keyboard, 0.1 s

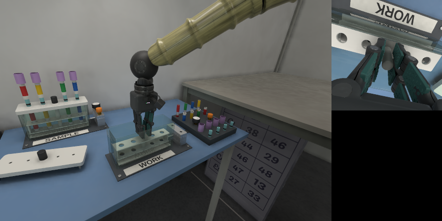R -65 292 476, -1 100 0, -82 -1 -58, 17. Camera 1244, 2 40 92, 100 -6 0

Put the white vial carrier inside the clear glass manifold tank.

> z21
